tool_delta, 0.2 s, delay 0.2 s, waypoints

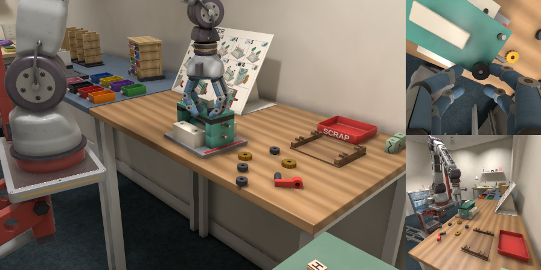R 7 333 985, 1 100 0, 93 -1 -37, 36, tips 18 -22 147, 18 30 148, -18 23 147, -18 -23 147. Base. Camera 1279, 0 38 92, 100 0 0

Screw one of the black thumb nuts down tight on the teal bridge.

R485511500500500489492t501500500i500490498m500499500r500501500 B499500500
